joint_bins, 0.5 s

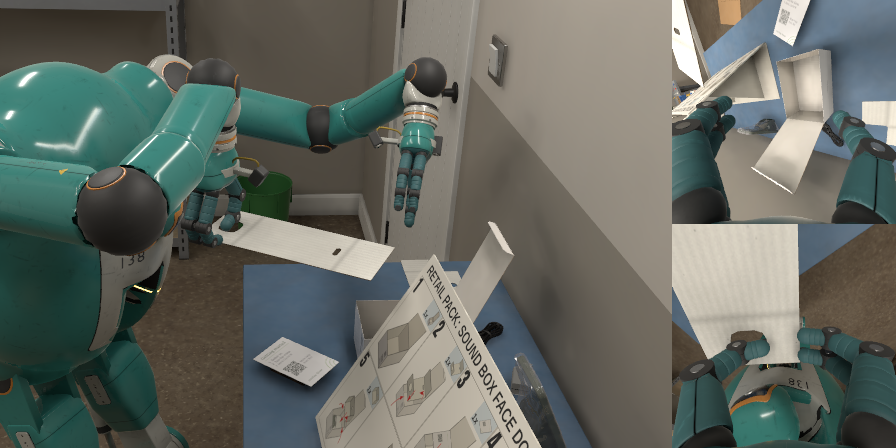R joints 104 42 -59 124 -74 98 17, 292 -24 261, 0 1 -100, -1 -100 -1, 27, tips 0 -23 130, 12 21 131, -12 21 131. L joints 55 54 -8 94 93 -99 -39, 508 228 242, 13 -59 -80, -16 78 -61, 112, tips 0 65 146, 12 -64 147, -12 -64 147. Torso joints 470. Base. Camera 844 -948 834, -33 83 -46, 92 39 4

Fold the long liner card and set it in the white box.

127 128 128 128 128 128 128 25 128 128 128 128 128 128 128 128 128 166 114 57 109 94 122 17 227 128 128 128 128 128 128 128 128 128 129 128 128 128
